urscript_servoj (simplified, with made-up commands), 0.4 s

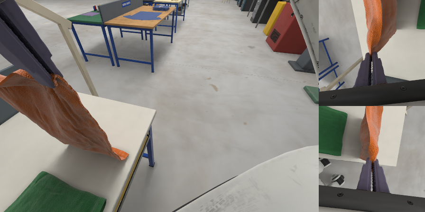R joints 129 5 -79 89 -72 100 38, 381 56 1247, 35 4 -93, 74 -63 25, 5. L joints 111 50 -71 88 -82 97 -87, 541 248 1246, 41 -24 -88, -67 58 -47, 4. Torso joints 392. Base. Head -24 46. Camera 143 -33 1362, 64 -29 -72, -41 -91 0
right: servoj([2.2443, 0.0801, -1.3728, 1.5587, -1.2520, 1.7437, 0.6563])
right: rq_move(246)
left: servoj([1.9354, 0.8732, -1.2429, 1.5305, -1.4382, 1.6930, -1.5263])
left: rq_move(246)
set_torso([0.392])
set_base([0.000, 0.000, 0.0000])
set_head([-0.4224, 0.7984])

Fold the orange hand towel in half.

right: servoj([2.3425, 0.0291, -1.3508, 1.4498, -1.1702, 1.7551, 0.6490])
right: rq_move(255)
left: servoj([2.0000, 0.9024, -1.1999, 1.5015, -1.3984, 1.7659, -1.5595])
left: rq_move(255)
set_base([0.000, 0.000, -0.0002])
